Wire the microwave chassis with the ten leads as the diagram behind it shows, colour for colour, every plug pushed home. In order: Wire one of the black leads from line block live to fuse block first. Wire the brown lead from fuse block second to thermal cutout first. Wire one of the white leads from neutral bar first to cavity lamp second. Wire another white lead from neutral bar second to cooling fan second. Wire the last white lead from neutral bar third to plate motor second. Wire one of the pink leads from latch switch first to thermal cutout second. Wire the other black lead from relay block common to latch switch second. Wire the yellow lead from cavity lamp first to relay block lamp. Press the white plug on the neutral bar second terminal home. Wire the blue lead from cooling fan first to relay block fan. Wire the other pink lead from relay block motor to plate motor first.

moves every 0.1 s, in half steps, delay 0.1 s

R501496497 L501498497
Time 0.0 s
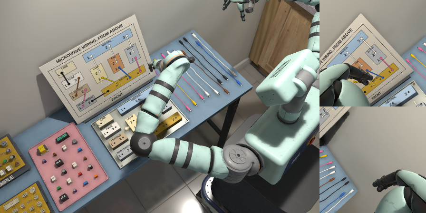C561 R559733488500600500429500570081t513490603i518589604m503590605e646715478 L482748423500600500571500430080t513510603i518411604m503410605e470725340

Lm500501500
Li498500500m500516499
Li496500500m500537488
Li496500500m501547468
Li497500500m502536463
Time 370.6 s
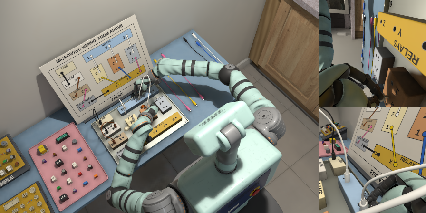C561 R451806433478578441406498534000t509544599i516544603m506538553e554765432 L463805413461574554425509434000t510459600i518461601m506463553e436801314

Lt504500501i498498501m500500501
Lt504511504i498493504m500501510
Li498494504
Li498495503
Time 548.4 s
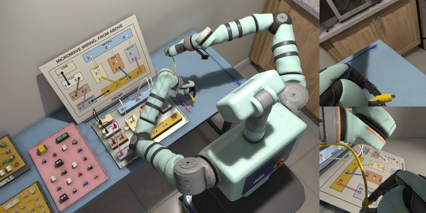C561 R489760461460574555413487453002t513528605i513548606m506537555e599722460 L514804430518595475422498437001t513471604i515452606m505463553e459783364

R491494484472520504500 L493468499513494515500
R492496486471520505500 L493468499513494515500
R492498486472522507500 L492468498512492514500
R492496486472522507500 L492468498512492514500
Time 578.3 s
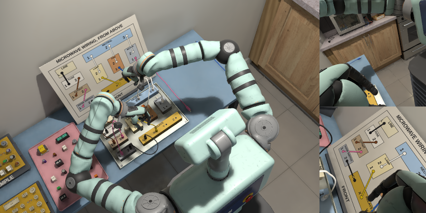C561 R449763425501600506411498546011t513523604i513556605m505536562e545718425 L464761373525591466419500441012t513478605i512444606m506463562e408759320

R495518482521496488500 L472488470
R499528489517496490500 L480490477
R502538495514496492500 L487492482
R505548504509496495500 L493494488
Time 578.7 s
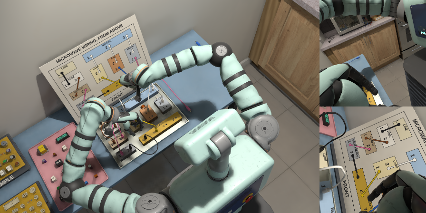C561 R448769422509597521409499542011t513523604i513556605m505536562e538717422 L458759367525591466419500441012t513478605i512444606m506463562e404757312

R507556508503498498500 L497494495
R510562513502500499500 L499496498
R512566516
R512568516e500538509
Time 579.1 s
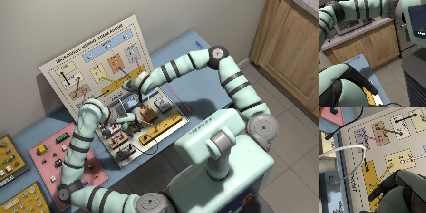C561 R449782425511597524409500541011t513523604i513556605m505536562e536723423 L456759366525591466419500441012t513478605i512444606m506463562e404756310

R511562515
R507536508
hold
hold
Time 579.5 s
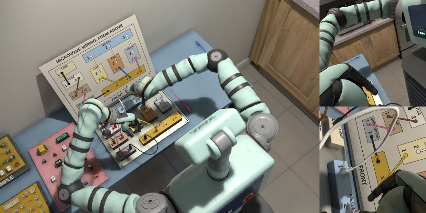C561 R450794427511597524409500541011t513523604i513556605m505536562e537730425 L456759366525591466419500441012t513478605i512444606m506463562e404756310

R503496498
hold
hold
R503496501 L504496500
R504496502 L505496502
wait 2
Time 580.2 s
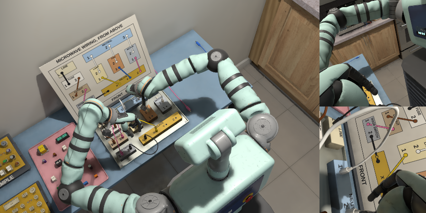C561 R450794428511597524409500541011t513523604i513556605m505536562e537730425 L457759366525591466419500441012t513478605i512444606m506463562e404756310

hold
R505514504
R505532509
R505534509
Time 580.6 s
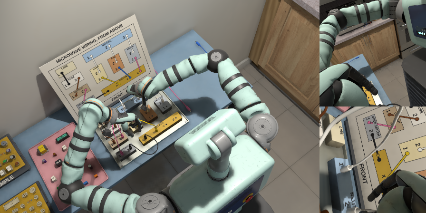C561 R450796429511597524409500541011t513523604i513556605m505536562e537731425 L457759366525591466419500441012t513478605i512444606m506463562e404756310

R505528509
R506524506
R505518504
R505510502m500501501
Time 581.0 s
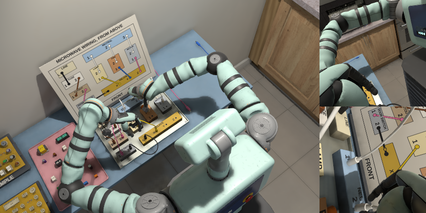C561 R451803430511597524409500541011t513523604i513556605m505536562e537736426 L457759366525591466419500441012t513478605i512444606m506463562e404756310

hold
hold
hold
hold
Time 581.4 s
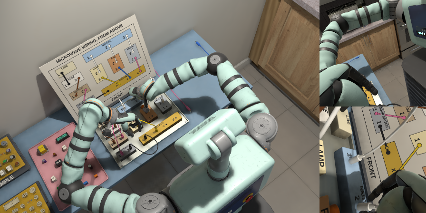C561 R451804431511597524409500541011t513523604i513556605m505537562e537737426 L457759366525591466419500441012t513478605i512444606m506463562e404756310

Rm500500501
hold
R503498501
R504498502t500502500i500498500
Rt499504500i500496500
Ri500496500
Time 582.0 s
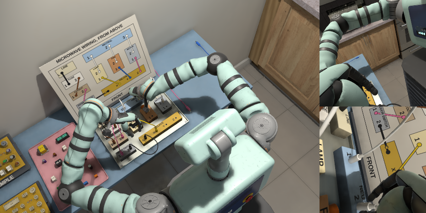C561 R451804431511597524409500541010t513523604i513556605m505537562e537737426 L457759366525591466419500441012t513478605i512444606m506463562e404756310

Rt499503500i500495500
Rt500503500i500495500
Rt500503500i500495500
Rt500503500i500495500
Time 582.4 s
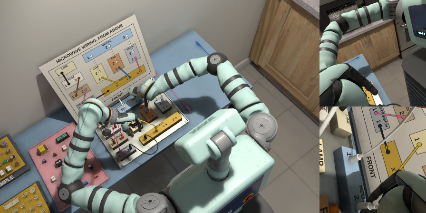C561 R451804431511597524409500541004t512527604i513550606m505537562e538737426 L457759366525591466419500441012t513478605i512444606m506463562e404756310

Rt501501500i501497499
R502498499t501507498i502492497m500500499
Rt501511497i502488496m500500497
Rt501512497i502487496
Rm500500497
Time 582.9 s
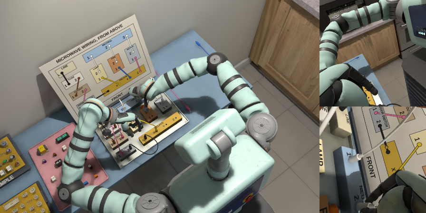C561 R451804431511597524409500541002t512528604i514548605m505537561e537737426 L457759366525591466419500441012t513478605i512444606m506463562e404756310

Rm500500497
hold
Rt502512496m500500497
hold
Rt502517494i503483493m500500497
R502500499t502521492i503478490
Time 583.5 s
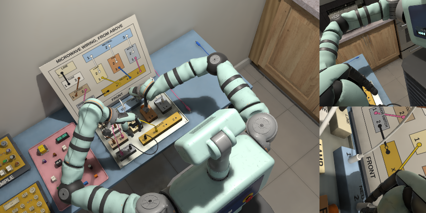C561 R451804431511597524409500541001t513529605i514548606m505537556e537737426 L457759366525591466419500441012t513478605i512444606m506463562e404756310

R502502499t502522491m500500498
R503504498m500500498
R504506500
R504508500
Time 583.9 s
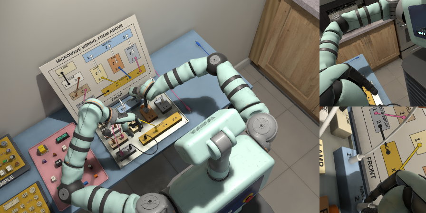C561 R451804431510597524409500541000t511529604i515547606m505538554e537738426 L457758366525591466419500441012t513478605i512444606m506463562e404756310

R504508500
hold
R505506502
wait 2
R505502502t505520492i502479490m500500499
R505500502t506519493i502480491
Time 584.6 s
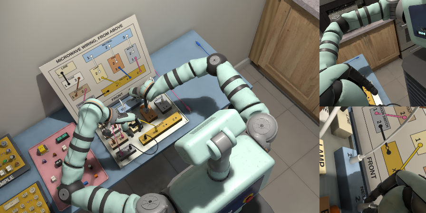C561 R451805431510597524409499541000t509530604i515547606m505538553e537738426 L457759366525591466419500441012t513478605i512444606m506463562e404756310

R505500502t505513496i501486494m500500502
Rt504502499i500499498m500499505
Rt504494500i499508499m500499508
Rt503493500i498509499m500499507
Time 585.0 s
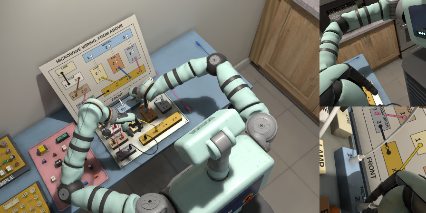C561 R451805431510597524409500541003t511528604i514550605m506536557e537738426 L457759366525591466419500441012t513478605i512444606m506463562e404756310

Rt502493500i498508500m500500506
Rt500497500
Ri500501500m499501504
R502494499i500499500m499501504
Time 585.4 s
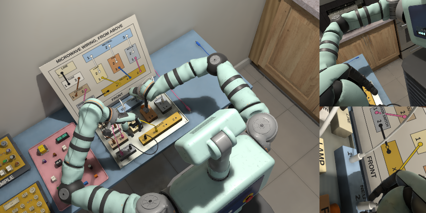C561 R451805431511597524409500541012t513522604i512557605m506536561e537738426 L457758366525591466419500441012t513478605i512444606m506463562e404756310

R500476496
R497456490
R496440484
R496428481m500500499
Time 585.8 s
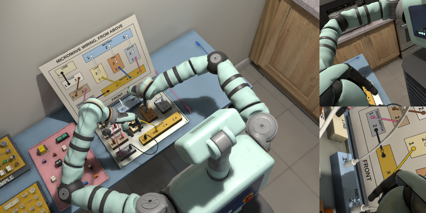C561 R450798430511597524409500541012t512522604i513556605m505537565e537735426 L457759366525591466419500441012t513478605i512444606m506463562e404756310

R495422480m500500498e494454490
R493416479e492452486
R494414481500498500500e497452486 L504498500
R495414482502496499500m500500499 L506498503
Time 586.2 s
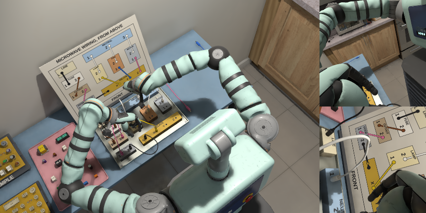C561 R448781425510597524409500541012t512522604i513556605m505537563e537725424 L457758366525591466419500441012t513478605i512444606m506463562e404756310

R498424485503492498500 L512500509
R504434491504488500500 L517502513
R509450500507484501500 L524504518
R513464507509478500500 L530504524
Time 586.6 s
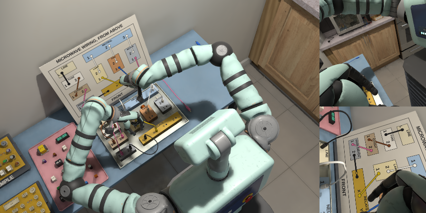C561 R448766423509596528406499534012t512522604i513556605m505537562e538716421 L459759368525591466419500441012t513478605i512444606m506463562e404756313

R517476513511472499500 L536506530e520516539
R522488518512470498500 L538508534
R522494519512468498500 L540510535
R522496519512466498500 L541510536
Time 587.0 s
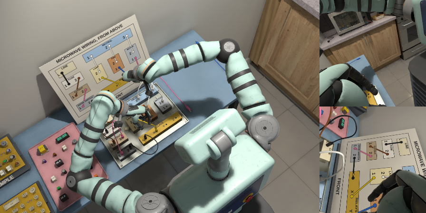C561 R451762426503593538401498513012t512522604i513556605m505537562e544715424 L466762375525591465419500441012t513478605i512444606m506463562e408758321

R523494521512466498500 L540508537
R523494521513466499500 L540508535
R523496521513466499500 L540510535
R522496519512466498500 L540510535
